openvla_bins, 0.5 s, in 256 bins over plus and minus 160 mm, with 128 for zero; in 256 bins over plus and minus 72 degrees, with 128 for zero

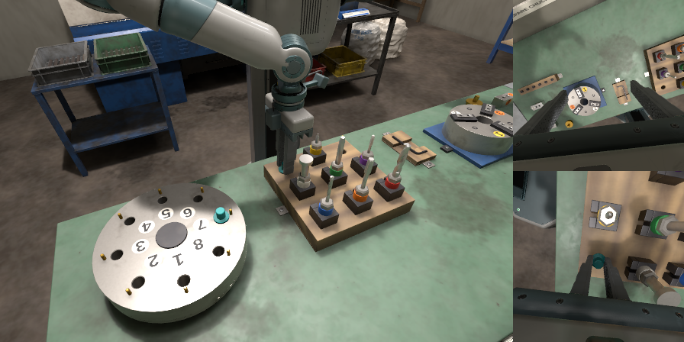R 70 -15 704, 3 74 67, 41 60 -68, 22. L 555 -234 480, 3 74 67, -98 15 -12, 128. Camera 481, -3 -74 -67

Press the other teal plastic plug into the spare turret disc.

124 112 110 128 128 128 1 128 128 128 128 128 128 255
